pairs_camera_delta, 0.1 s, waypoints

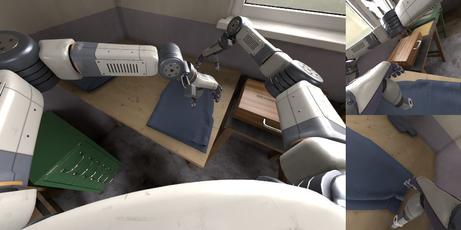R 198 -267 689, 9 62 78, -90 -28 33, 96, tips 15 -12 123, 21 106 124, 4 106 125, -13 107 122, -28 104 102. L 127 -51 470, 16 57 81, -95 30 -2, 80, tips 15 1 124, 22 -94 125, 4 -95 125, -13 -95 122, -28 -96 107. Base. Head -9 54. Camera 468, 0 -59 -81

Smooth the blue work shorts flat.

R: position x=-4 y=+18 z=+30 rotation rx=-0.2 ry=-0.5 rz=-0.8 thumb thumb_x=+0 thumb_y=+0 thumb_z=+0 index index_x=+0 index_y=+0 index_z=+0 middle middle_x=+0 middle_y=+0 middle_z=+0 ring ring_x=+0 ring_y=+0 ring_z=+0 little little_x=+0 little_y=+1 little_z=+0 | L: position x=-50 y=-36 z=+16 rotation rx=-0.5 ry=-10.9 rz=-11.1 grip=+1 thumb thumb_x=+0 thumb_y=+0 thumb_z=+0 index index_x=+0 index_y=+0 index_z=+0 middle middle_x=+0 middle_y=+0 middle_z=+0 ring ring_x=+0 ring_y=+0 ring_z=+0 little little_x=-1 little_y=+0 little_z=+0 | base forward=+0 left=+0 turn_left=+0.0 | head pan=+0.2 tilt=+0.0
